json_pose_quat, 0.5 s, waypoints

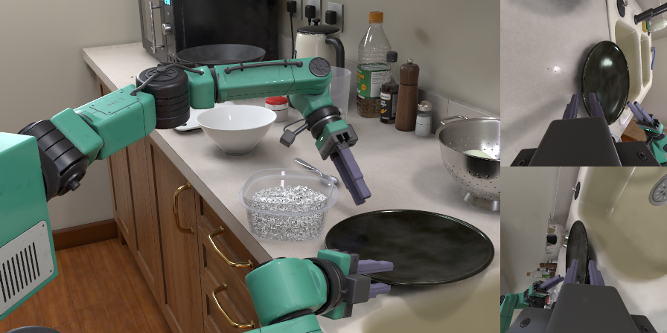R 546 298 965, 36 86 -36, -1 -38 -93, 20. L 454 567 961, 57 -43 -70, 44 -56 70, 20. Camera 681 -490 1459, -36 85 -38, 93 38 -3
{"right": {"position": [0.546, 0.298, 0.965], "rotation": [0.547, -0.817, 0.106, -0.150], "gripper": 0.020}, "left": {"position": [0.454, 0.567, 0.961], "rotation": [0.330, 0.858, 0.336, 0.205], "gripper": 0.020}}

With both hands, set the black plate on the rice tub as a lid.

{"right": {"position": [0.552, 0.325, 0.951], "rotation": [0.549, -0.815, 0.102, -0.152]}, "left": {"position": [0.473, 0.547, 0.940], "rotation": [0.342, 0.852, 0.342, 0.201]}}
